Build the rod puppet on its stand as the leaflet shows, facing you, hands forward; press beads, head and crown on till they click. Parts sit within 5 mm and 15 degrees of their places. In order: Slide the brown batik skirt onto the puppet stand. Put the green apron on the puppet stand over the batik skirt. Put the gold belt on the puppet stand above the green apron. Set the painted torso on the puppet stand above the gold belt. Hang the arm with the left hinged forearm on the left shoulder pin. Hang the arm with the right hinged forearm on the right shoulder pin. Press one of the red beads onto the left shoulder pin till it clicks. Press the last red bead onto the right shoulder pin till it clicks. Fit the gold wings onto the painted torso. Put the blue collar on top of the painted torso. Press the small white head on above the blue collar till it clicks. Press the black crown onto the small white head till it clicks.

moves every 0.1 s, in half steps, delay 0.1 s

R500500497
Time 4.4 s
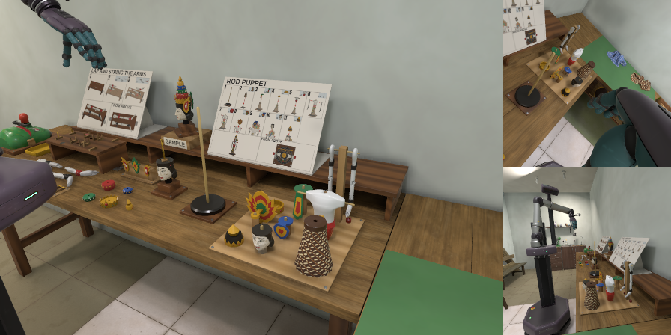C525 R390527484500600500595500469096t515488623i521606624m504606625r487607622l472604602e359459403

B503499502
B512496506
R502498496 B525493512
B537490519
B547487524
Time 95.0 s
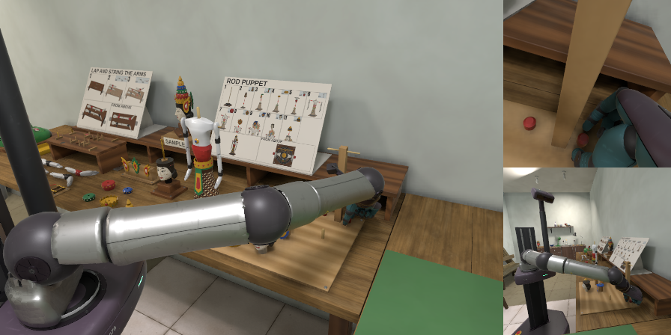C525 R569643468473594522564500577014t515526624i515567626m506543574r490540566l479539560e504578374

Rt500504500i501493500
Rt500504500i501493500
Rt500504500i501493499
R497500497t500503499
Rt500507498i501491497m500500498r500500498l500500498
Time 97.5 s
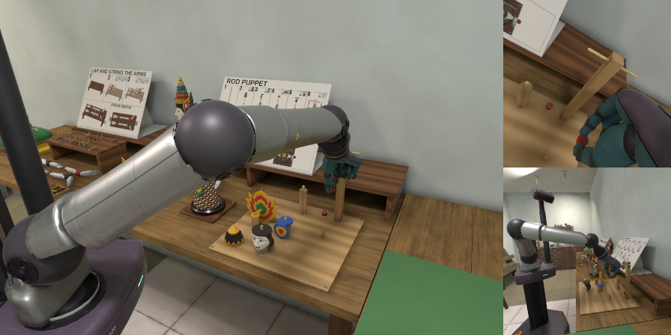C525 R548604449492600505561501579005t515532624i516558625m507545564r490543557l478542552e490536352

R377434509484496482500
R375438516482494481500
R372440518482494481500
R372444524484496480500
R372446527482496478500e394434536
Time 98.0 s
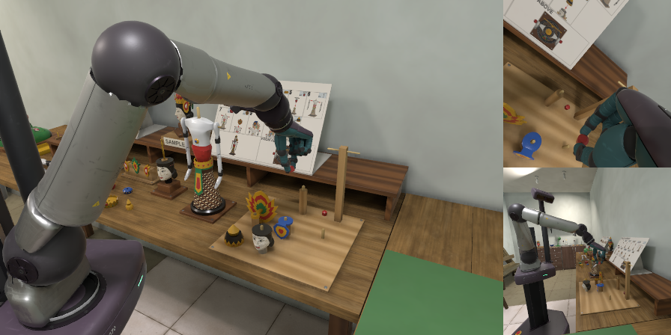C525 R521590451508599492558502581005t515532624i516558626m507545563r490543556l478542551e469513355

R370450531482496478500e398446538
R372452532482496475500e405458536
R371456535482496475500
R371458538482496475500
R371460544482496475500
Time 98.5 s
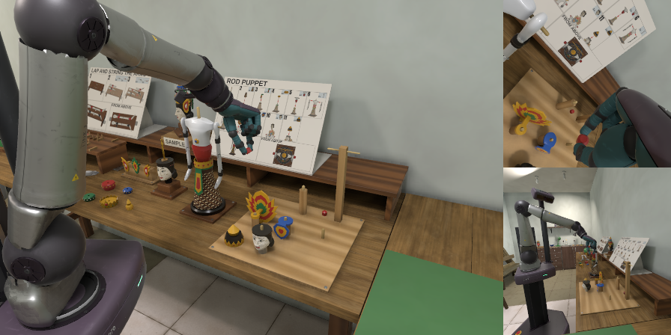C525 R493579458526594480557502582005t515532624i516558626m507545563r490543556l478542551e446501362

R373462545481496474500
R374464549483496473500
R374468552483496473500
R375472557481496471500e528526600
R378476562481496471500
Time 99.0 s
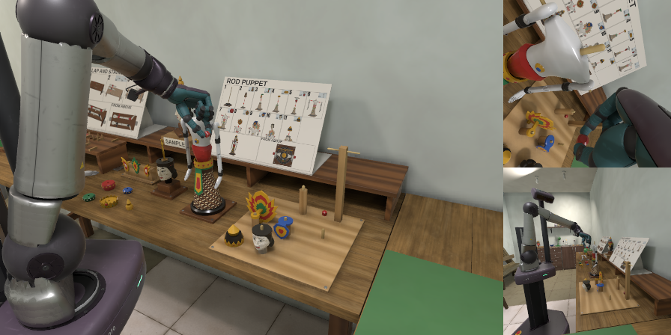C525 R466571468545583469555502584005t515532624i516558626m507545563r490543556l478542551e440500374

R380482568481496471500
R384488575481496471500
R390494584481496468500
R398502593481496468500
R412514602481496468500e416580641
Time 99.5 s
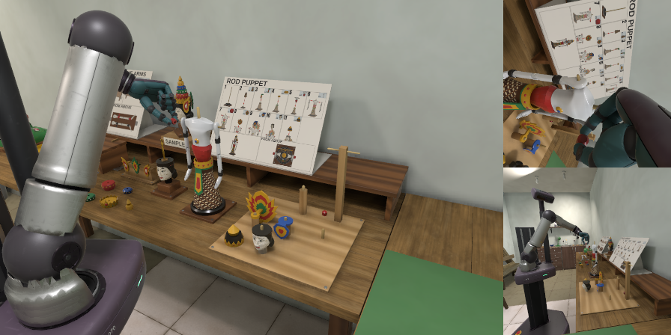C525 R441567485564566460552501585005t515532624i516558626m507545563r490543556l478542551e440509402

R427524606481498468500e405590630
R454530600483498470500
R481534589485496473500
R515532560489496477500
R537526534491496481500
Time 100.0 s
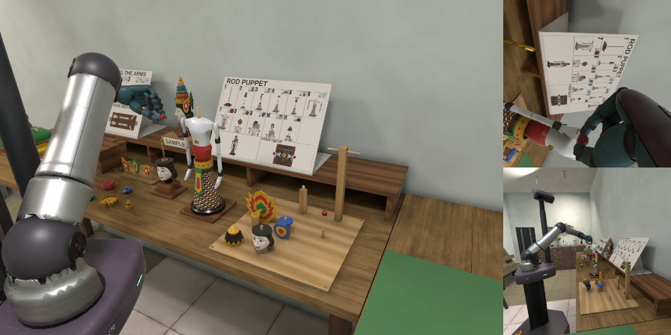C525 R430573508578543453551501586005t515532624i516558626m507545563r490543556l478542551e420531431

R549516509492498486500
R546510493495498489500t501507498i501493498
R531504490t501504499i501496499m500499501r500499501l501500501
Rm500499502r500499502l501499502
Rt500504499m500499503r500499502
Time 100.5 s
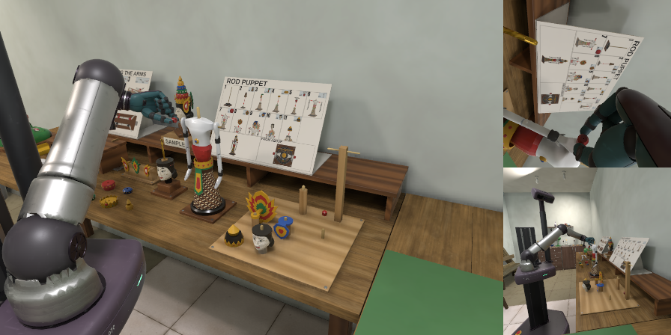C525 R437575508581535453550500586005t516532624i516559626m507545564r490543557l478542552e422532432

Rr500499502l500499502
hold
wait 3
R503500497
hold
hold
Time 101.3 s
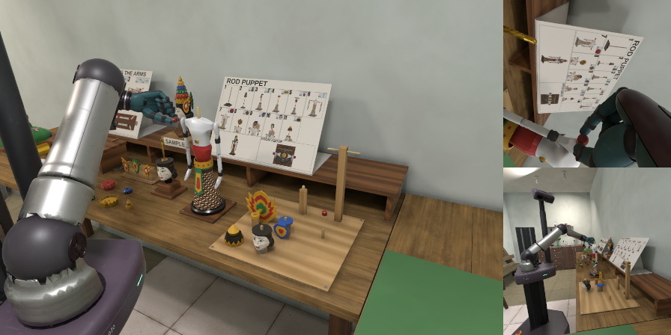C525 R438575508581535453550500587005t515532624i516559626m507544566r490541559l478540554e422531431

hold
Rt501506498i500494498m500500501r500500501
Rt501509497i501491497m500500499r500501499l501500499
Rt501510497i501490497m500501498r500501498l501501498
Rm500500497r500501497
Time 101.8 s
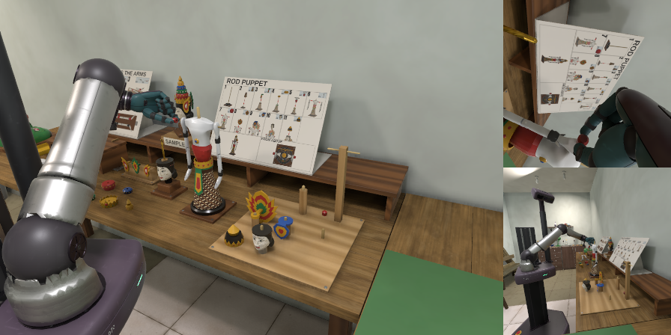C525 R438575508581535453550500587004t515532624i516558626m507544566r490542559l479540553e422531431

Rm500501498
Rm500500498r500501498l500501499
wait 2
R506498497
R511498495
R513498493
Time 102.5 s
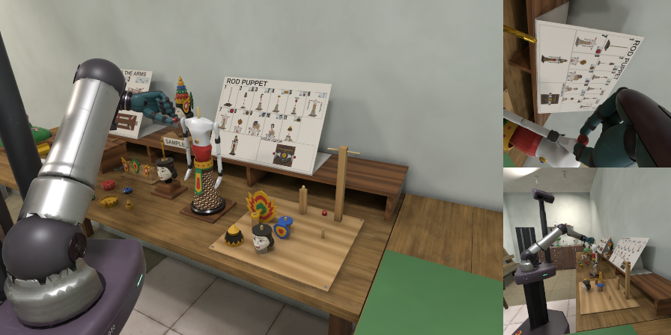C525 R438575508581535453550500587004t515532624i516558626m507545563r490543556l478542551e422531431

R512500492
R509500492
R509500492
R509498492
R510498493
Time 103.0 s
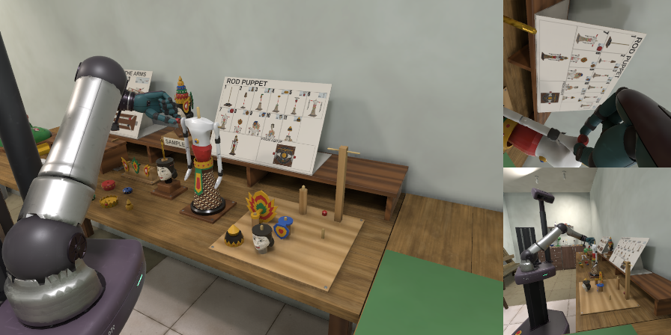C525 R441575507581535453550500587004t515532624i516558626m507545563r490543556l478542551e424530430

R509498492
R509498492
hold
hold
hold
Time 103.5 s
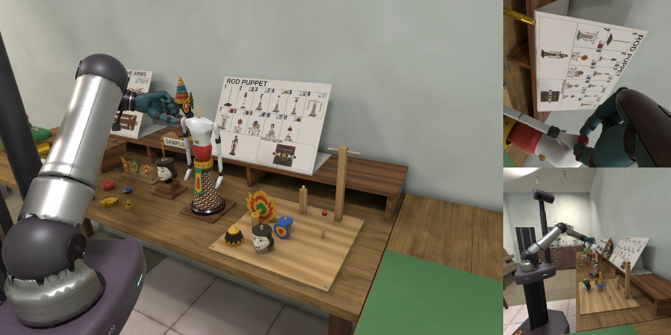C525 R442575506581535453550500587004t516532624i516558626m507545563r490543556l478542551e425529429

R500498497
R497498500
hold
R499500499
R503500497
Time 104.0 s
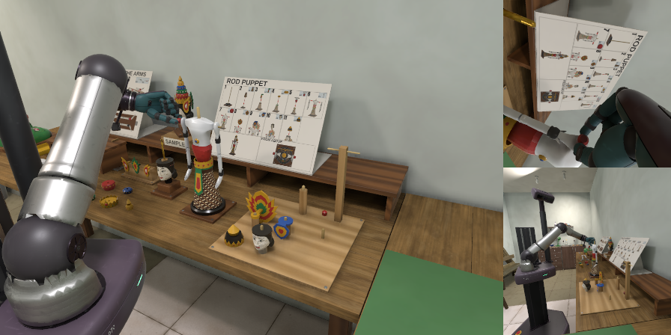C525 R442575506581535453550500586004t515532624i516558626m507545563r490543556l478542551e424529430

R506500495
hold
hold
Rt501510497i502490496
Rt501509498i502491497
hold
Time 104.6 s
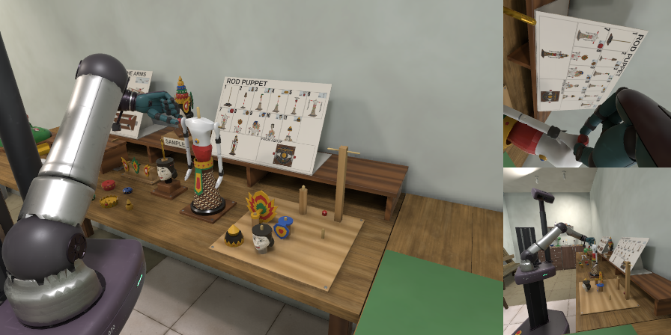C525 R442575506581535453550500586004t516532624i516558625m507545563r490543556l478542551e425529429

Rt501507498i501493498
Rt500502499i500498499
Rt500499500i500501500
Rt500497500i499503500
Rt500495500i499504500
R500498497t500496500
Rt500499500i500505500m500499503r500499502l500499501
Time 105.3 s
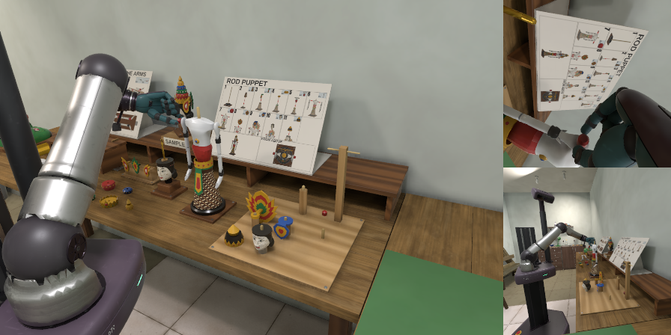C525 R443575506581535453550500586011t515527624i515563626m507545563r490543556l478542551e425529429

Rm500499507r500498506l500498505
R497498500t500499501i500504500m500500505r500499504l500499503
R487492507m500500503r500497504l501498503
R474482513m500500502r500498504l501498503e485516514
R475462515501498504500t500499500r500499504e490508507
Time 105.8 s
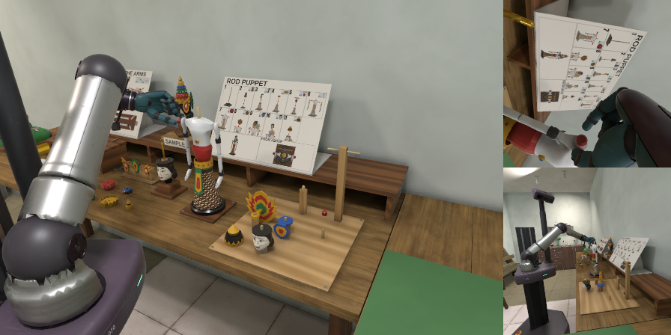C525 R441574507581535453550500587015t515526625i515568626m507544569r490540562l479539556e424529430

R490442510505496509500m499500502r500500502
R521418499508494514500m499500502r500501502l500500501
R551404485509494519500m500500502l500500501
R583410472511494520500m500500502
R602428462511494520500m500500502l500501501
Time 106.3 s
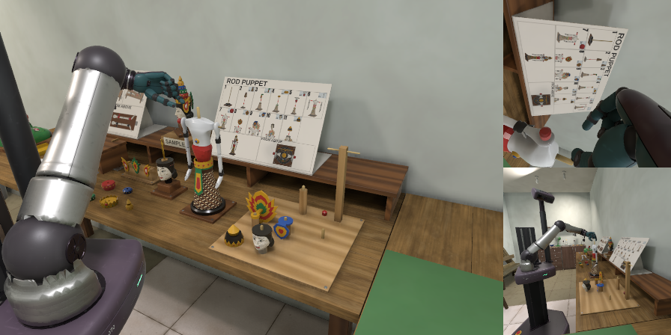C525 R444559508579544457547501588015t515526625i516568626m506543572r490540566l479538559e426525426

R615458456512494522500m500500502e574446415
R621486450511494523500e574454412
R623514448511494523500e570462410
R621534448511494523500e560468414
R615550450512494522500e554476423
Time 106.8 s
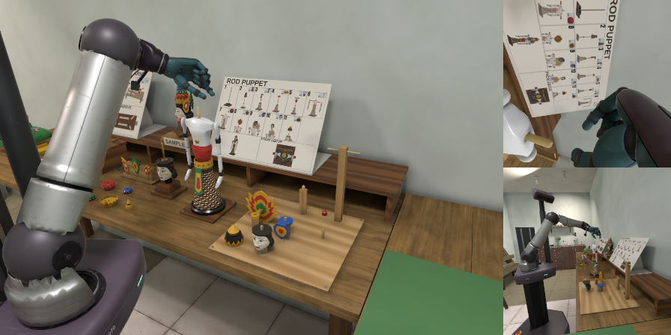C525 R470555499572560465543501590015t515526625i516568626m506543574r490541566l479539559e441513407

R611560451511494523500
R608568454509494522500
R606572456509494522500
R603576458511494520500
R602580460511496520500
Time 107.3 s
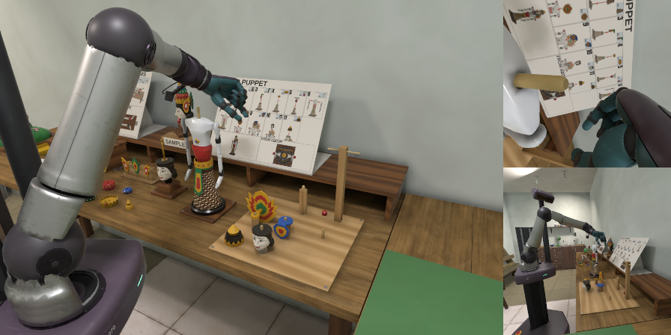C525 R494570489562573473539501592015t515526625i516568626m506543574r490541566l479539559e452509392

R599584462509496522500e558522468
R599586465508496520500e565530472
R597590467509496519500e569538477
R594590469509496519500
R593592473508498517500
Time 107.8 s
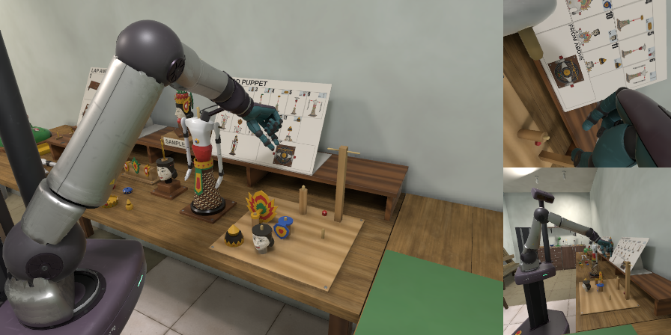C525 R518592482550585480535501594015t515526625i516568626m506543574r490541566l479539559e467515384

R593594476508498517500
R591598480507498516500
R591598483508498514500
R588600489507498513500e577588497
R585600492507500513500e574596500
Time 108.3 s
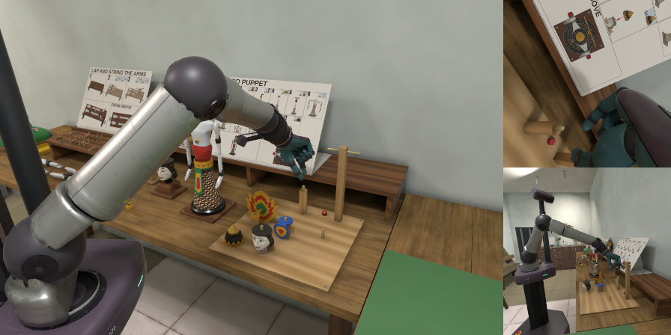C525 R537612479540591485534501594015t515526625i516568626m506543574r490541566l479539559e480527383

R577600497507500510500e564598504
R565594499505500509500
R545576502
R527554500503500503500
R510528499
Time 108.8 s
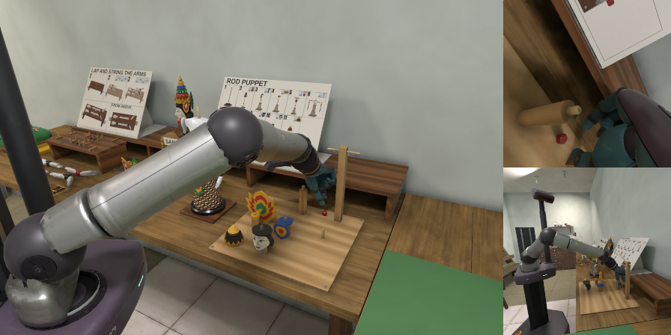C525 R552633479533594488534501594015t515526625i516568626m506543574r490541566l479539559e493547384

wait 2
R499498499
hold
R499500499
R497516500
R497532500
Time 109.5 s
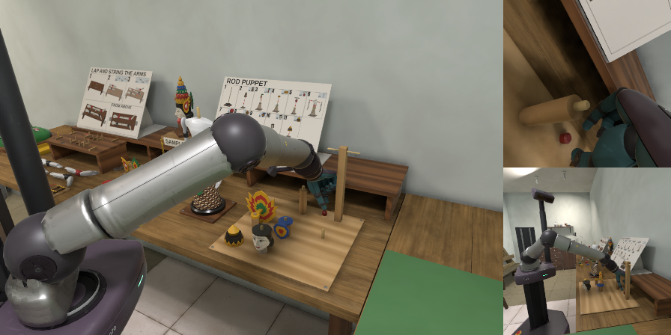C525 R552635479532594488534500594015t515526625i516568626m506543574r490541566l479539559e494549384

R497538500
R499532499
R499518499
hold
hold
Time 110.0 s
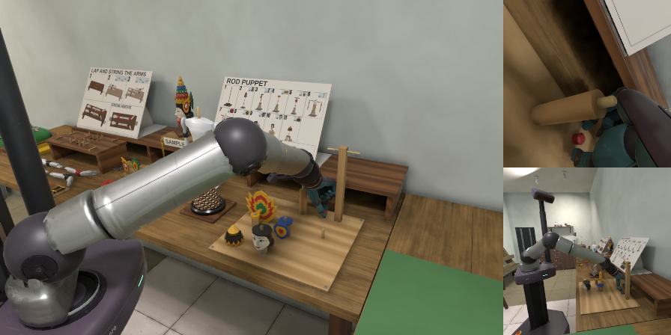C525 R552642479532594488534500594015t515526625i516568626m506543574r490541566l479539559e495552386

R497500497t500506500i500494500
hold
Rt500506500i500494500
Rt500505500i500494500
R499498499t500505500i501494500
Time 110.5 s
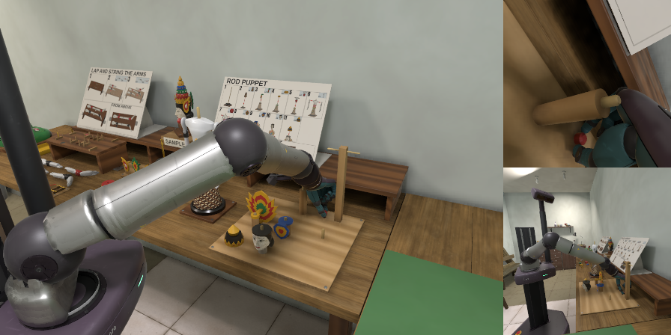C525 R552643479532594488534500594006t515532625i515562626m506543574r490541566l479539559e495552386

Rt500501499i501496499
Rt500505498i501494498m500500499r500500499
Rt501510497i501490497m500500497r500500497l500500497
Rt501512497i501490497l501500497
Rt501510497i501491497m500500497r500500497
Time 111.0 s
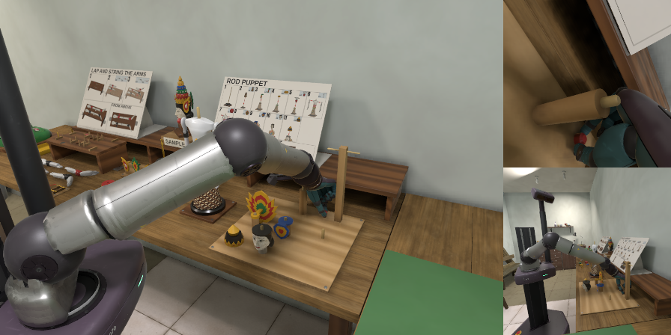C525 R552643479532594488534500594004t515533624i516559626m506543572r490541564l479539558e495552387

Rt501506498i501494498m500500497r500500497l501501498
Rt501505499i501495499m500500497l500500498
Rm500500497r500501498l500501498
hold
hold
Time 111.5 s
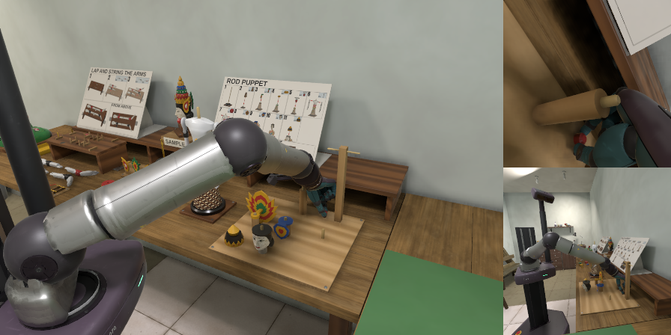C525 R552643479532594488534500594004t515532625i516559626m507544568r491541560l479540554e495552386

hold
R496498498
hold
hold
R497498500
hold
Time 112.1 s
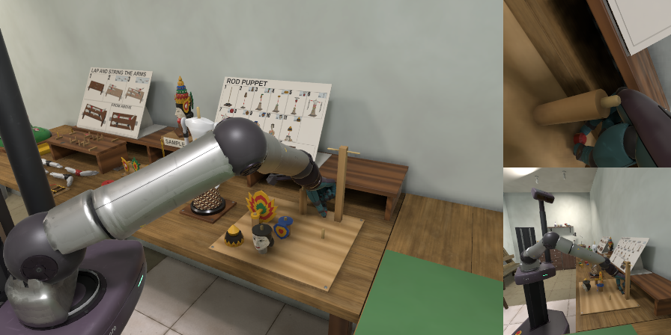C525 R552643479532594488534500594004t515533625i516559626m507544567r491541560l479541554e495552387

hold
R497478497501500504500
R494452497503500509500
R482420489505500517500e509488454
R464402482508502529500e508482438
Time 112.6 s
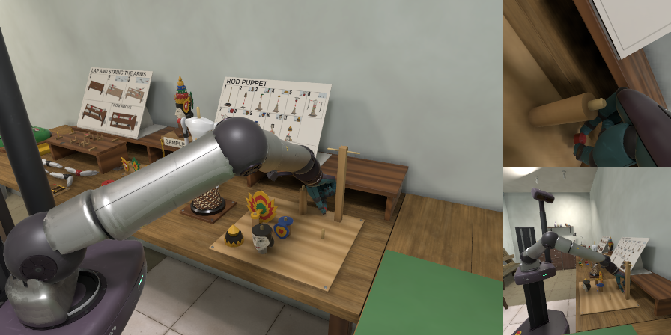C525 R551636479528595489534500594004t515533625i516559626m507544567r491541560l479541554e495551383

R442394473510502534500e505474429
R426396468511502539500t502507498i501494498
R415402465514502542500t502508498i501493498r499500499
R411408463514504544500t502509497i501492497m500501498r499501498l500500499
R409412462514504544500t501510497i501491497l500501498
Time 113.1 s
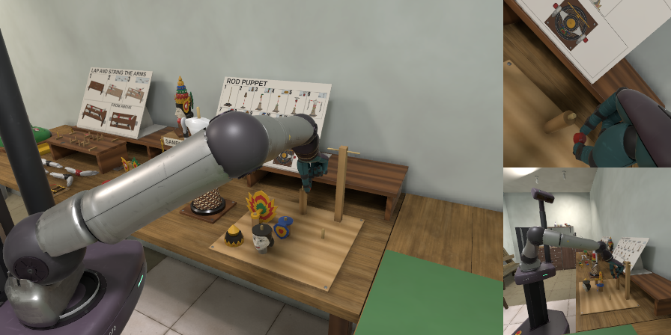C525 R537616473503600497535502594004t516533625i516559626m507544567r490541560l479541554e495545369

R411414463515506546500t501511497i501490497m500500497r500501497
R415416467517506544500m500500497l500501498
R422416472518506546500i502490496r500501498e495502436
R429416479517506544500i502489496e498508445
R434418485520506545500
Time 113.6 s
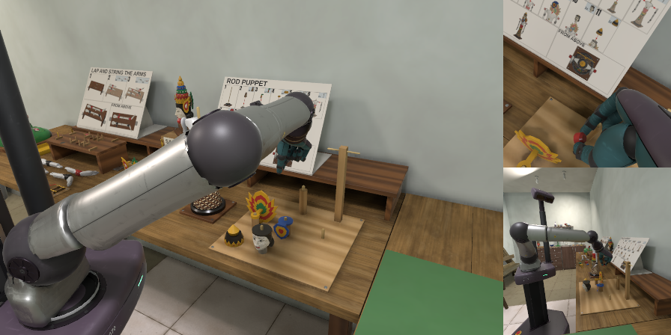C525 R517598466471595510538502592004t516533624i516559626m507545563r490543556l478542551e493540354

R439420497520506545500
R440426506520506545500
R443436521520508542500
R442448529521508540500
R442462538523508542500t500509497i501491497
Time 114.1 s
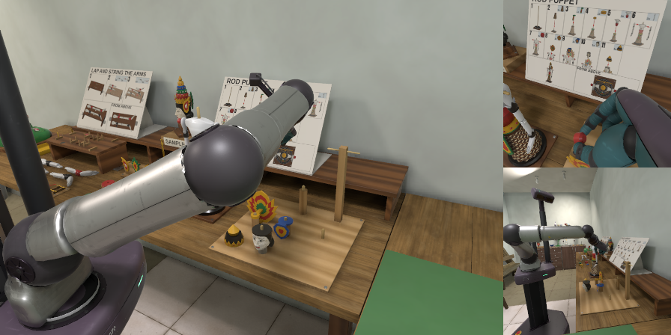C525 R503581468443578525543502590004t516533624i516559625m507545563r490543556l478542551e493542346

R441472542523506542500t500506498i500495498m500500501
R441482542523506542500m500500502r500499501l501499501
R441488542524508540500t501505499i501495499m500500503r500499502l501499502e525560501
R444494536524508538500r500499503l501499502e525564501
R448498532520506533500m500500502l500499502e523564501
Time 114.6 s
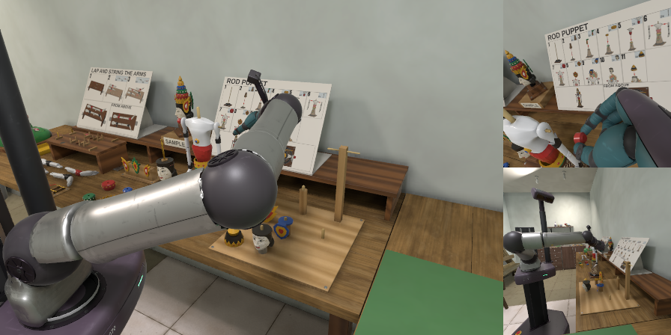C525 R488575479423549541547501588004t516533624i516560626m507544566r490542558l479541553e498554346

R460500524516506526500e517552503
R470500515512504519500e511538503
R484500507m500499501e506520500
Re504514502
hold
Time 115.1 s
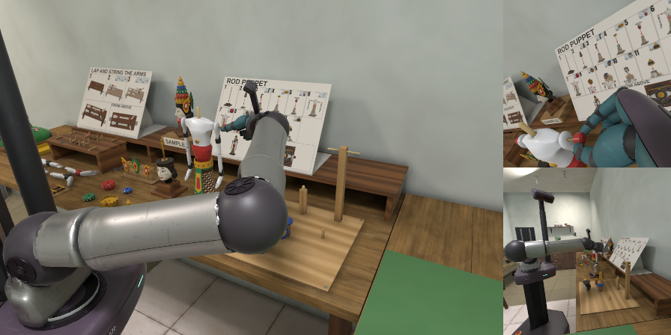C525 R482575483418534547550500587004t516533625i516560626m507544567r490542560l478540554e500561346

hold
hold
Rt501507498i501493498
Rt501510497i501490497m500501498r500500499l500501499
Rr500501498l500501498
Rt501510497m500500497
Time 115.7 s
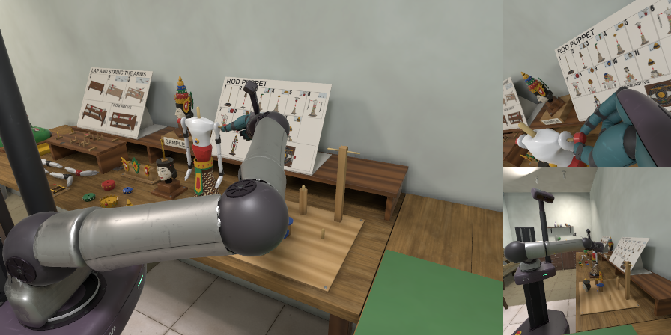C525 R483575483418534547550500587004t516533624i516559626m507544566r490542559l478541553e501562346

Rm500500497r500501498l500501498
Rm500501498r500501498
R496498498
hold
hold
R493500501
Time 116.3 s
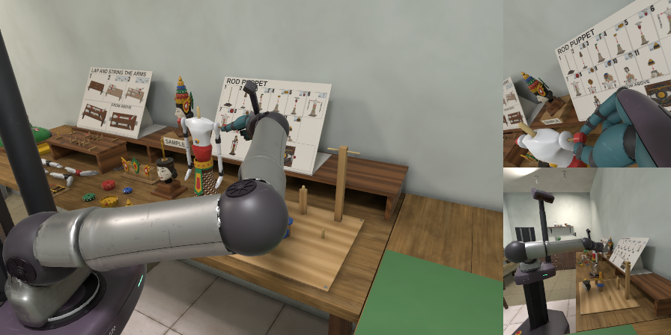C525 R482575483418534547550500587004t516534624i516559626m507545563r490543556l478542551e501562346

R489502502
R486502502
R490500501
R490498501
R491498503
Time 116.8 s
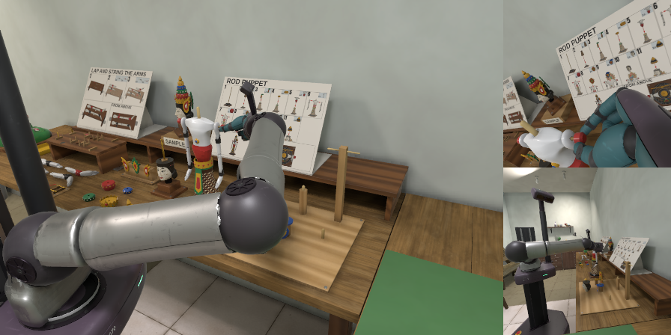C525 R481575484418534547550500587004t516534624i516559626m507545563r490543556l478542551e501562347

R489498502
R489500502
R489498502
R490498504
R491498503
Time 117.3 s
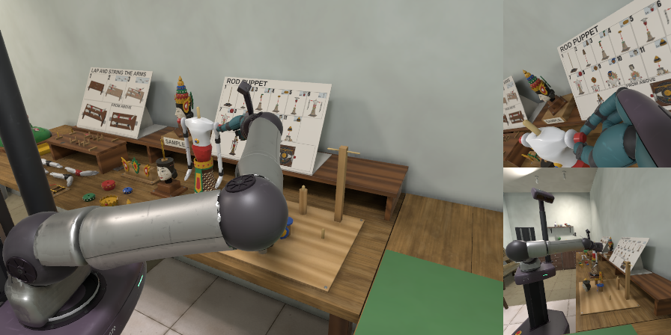C525 R479575485418534547550500587004t516534624i516559626m507545563r490543556l478542551e501561347

hold
Rt501510497i502488496m500500499
Rt501513496i503486495
Rt501515495i503484494
Rt501512497i502488496
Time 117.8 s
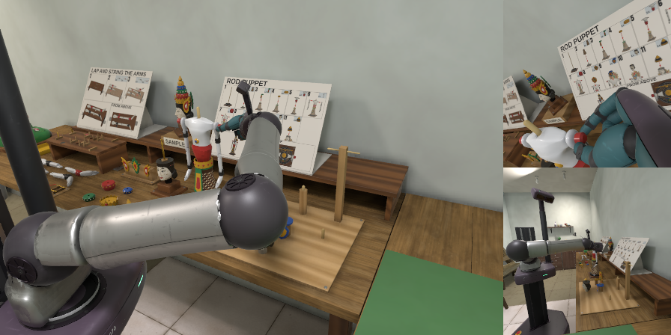C525 R478575485418534547550500587004t515534624i516559626m507545563r490543556l478542551e501561348

Rt500504499i500496499
Rt500499500i499501500
Rt500497500i499504500
Rt500495500i499505500
Rt500494500i499507500m500498504r500498503l501498502
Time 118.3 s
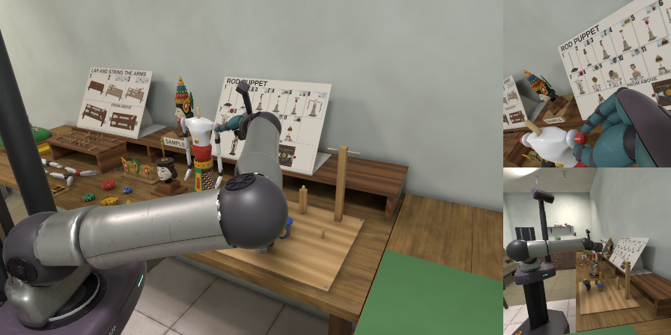C525 R478575485418534546550500587008t515531624i515562626m507545562r490543556l478542551e501561348

Rt500497500i500504500m500499507r500499503l500499503
Rm500497506r500498507l501498505
R502498496m499500506r500500504
R510494490m499500505r500500504l500500502
R519488485r500500502l500500502
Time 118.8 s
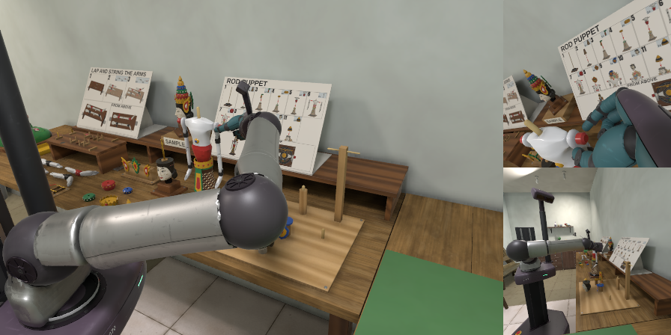C525 R478575485418534547550500587013t515527624i515567626m506543571r490541563l479539556e501561348

R523486484499500496500r500500502
R517488486497500494500m500501501l500500502
R509494492r500499501
R502496496497500497500r500499501
Rl501500501
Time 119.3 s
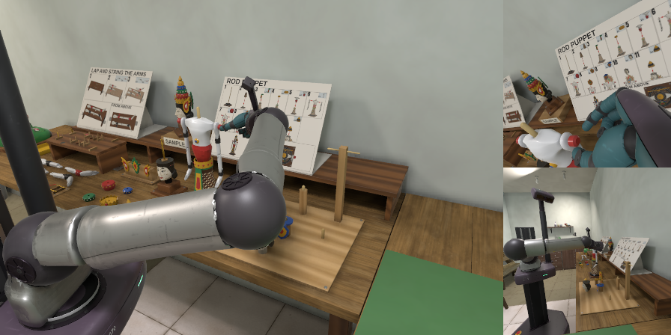C525 R483573483419537546550500587013t515527624i515567626m506544574r490540565l478540559e500559346

hold
Rl501499501
hold
Rt500496501i500505501m500500505
Rt500484502i500518502m499503521
Rt500471500i503528500m498525542
Rt500468498i506530498m499549544
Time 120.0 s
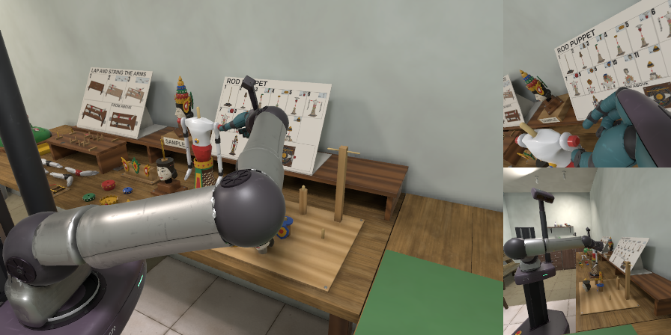C525 R483573483419537546550501587023t515521626i515575627m506543582r490540566l479539560e500558346

Rt500476497i505519497m500556526
Ri505510498m502534507
Rm502517499
Ri502501500
R500500497t500510501i501495501m500493500
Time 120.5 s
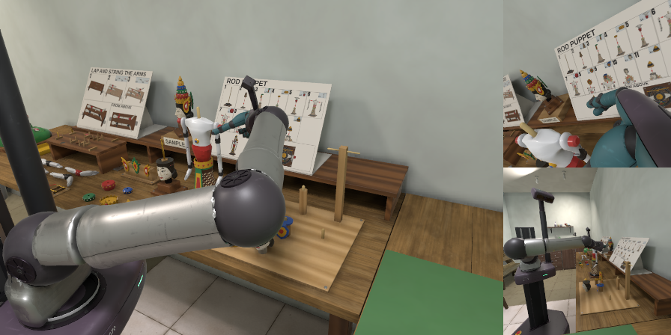C525 R483573483419537546550501587096t515488623i523606624m506602625r490540566l479539560e500558346

R503504494497500494500t500517501i500488501m500487500
R509510492492500486500t500515501i500489500m500488500
R517520489487500474500t500513500i500492499m500488500
R526528484483500467500t500514500i501491499m500488500
R532534481479498462500t500514500i500488500m500488500
